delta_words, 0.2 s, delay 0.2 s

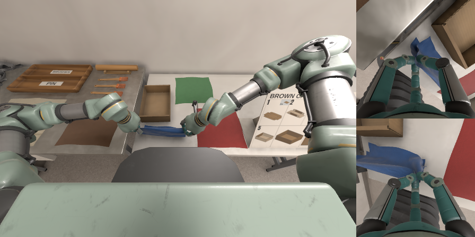R 39 532 279, -33 92 21, 84 39 -38, 0, tips 0 -6 148, 9 4 149, -6 3 148. L -206 536 281, 4 98 17, 17 -18 97, 0, tips 0 10 145, 5 -4 143, -6 -4 143. Base. Head 0 57. Camera 1423, 0 84 54, 100 0 0

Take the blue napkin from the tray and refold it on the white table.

R right 8 down 27 near 27 tipaway 2 ccw 5 tipright 1 open 13t500517491i477488485m521489486 L right 8 down 27 near 27 tipaway 0 close 1t500491494i491506495m510507494 B500500500
